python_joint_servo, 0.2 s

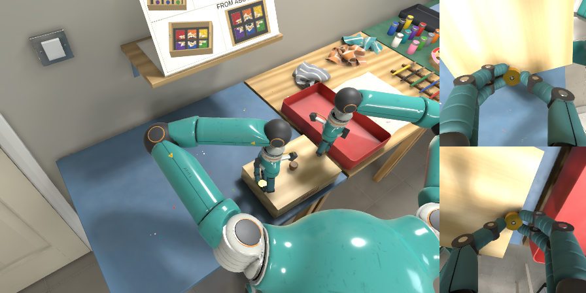R joints 124 63 -69 115 103 -95 122, 452 -106 80, 3 -1 -100, 76 -65 3, 15, tips 0 -17 145, 12 17 146, -12 14 146. L joints 118 66 -56 138 -69 98 -70, 332 121 81, -1 0 -100, -99 -15 1, 17, tips 0 18 145, 12 -15 146, -12 -16 146. Torso joints 313. Base. Camera -139 320 862, 62 -8 -78, -8 -100 3
right.servo_j([2.158, 1.095, -1.206, 2.015, 1.790, -1.665, 2.138])
right.gripper.move(0.015)
right.move_thumb(0.000, -0.017, 0.145)
right.move_index(0.012, 0.017, 0.146)
right.move_middle(-0.012, 0.014, 0.146)
left.servo_j([2.058, 1.150, -0.983, 2.410, -1.213, 1.704, -1.220])
left.gripper.move(0.017)
left.move_thumb(0.000, 0.018, 0.145)
left.move_index(0.012, -0.015, 0.146)
left.move_middle(-0.012, -0.016, 0.146)
torso.move(0.313)
base.move(0.000, 0.000, 0.000)

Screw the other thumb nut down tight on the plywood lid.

right.servo_j([2.154, 1.092, -1.212, 2.019, 1.781, -1.664, 2.142])
right.gripper.move(0.000)
right.move_thumb(0.000, 0.003, 0.137)
right.move_index(0.012, -0.004, 0.136)
right.move_middle(-0.012, -0.003, 0.139)
left.servo_j([2.039, 1.140, -0.960, 2.407, -1.217, 1.722, -1.374])
left.gripper.move(0.002)
left.move_thumb(0.000, -0.003, 0.136)
left.move_index(0.012, 0.001, 0.140)
left.move_middle(-0.012, 0.000, 0.139)
